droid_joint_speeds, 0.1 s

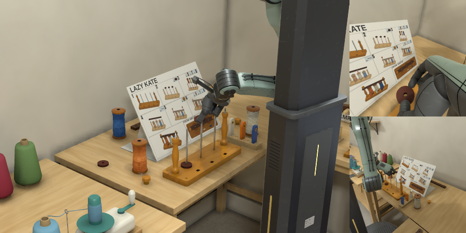R joints -80 -35 139 -46 -110 129, 271 101 180, 36 25 -90, 58 -82 0, 19, tips 23 29 129, 23 82 131, 8 54 77, -14 51 69. Torso joints 751. Base. Camera -1205 1341 1013, 73 -56 -39, -60 -80 1

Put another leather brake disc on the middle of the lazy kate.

[-0.03, -0.09, 0.05, 0.07, 0.09, 0.15, 0.96, 0.000, 0.000, 0.000, 0.000, 0.000, 0.000, 0.000, -0.003, 0.010, 0.000, 0.000, 0.000, 0.000, 0.000, 0.000, 0.00]
